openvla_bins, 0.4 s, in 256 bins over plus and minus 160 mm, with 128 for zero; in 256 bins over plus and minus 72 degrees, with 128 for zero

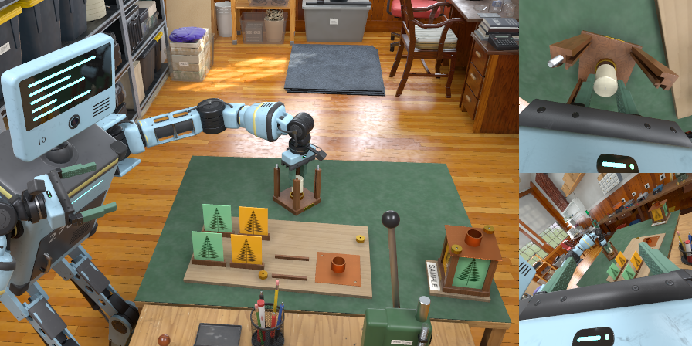R -347 31 1093, 82 -26 50, 52 72 -47, 110. L 127 24 1688, 0 82 57, -77 36 -52, 36. Base. Camera 1028, -2 -84 -54

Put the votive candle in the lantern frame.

128 128 128 128 128 128 255 128 133 131 128 128 128 0 128 128 128
